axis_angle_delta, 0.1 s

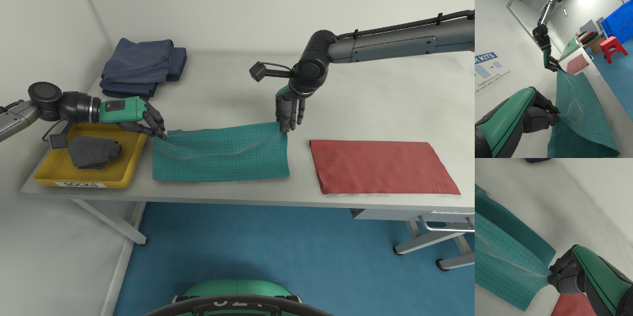R 518 -122 890, -32 -3 -95, 94 9 -32, 0, tips 16 44 124, 23 52 126, 3 46 125, -12 47 122, -28 49 109. L 491 203 890, 10 -40 -91, -24 88 -42, 0, tips 14 -50 124, 22 -55 127, 2 -47 126, -12 -47 121, -27 -49 110. Base. Head 0 49. Camera 121 0 1308, 58 0 -82, 0 -100 0

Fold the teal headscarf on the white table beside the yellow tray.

right position: 1.9 0.1 -1.6; rotation: 0.09 -0.89 -0.44 0.2; thumb: 0.4 2.9 -1.6; index: -0.4 -2.1 -0.9; middle: 0.2 -0.8 -0.4; ring: 0.0 0.0 0.0; little: 0.0 0.0 0.0
left position: 2.0 0.2 -1.5; rotation: 0.92 0.01 0.39 2.7; thumb: 0.6 -3.0 -1.6; index: -0.3 2.4 -1.0; middle: 0.3 0.9 -0.5; ring: 0.0 -0.1 0.0; little: 0.0 0.0 0.0
base: 0.0 0.0 0.0
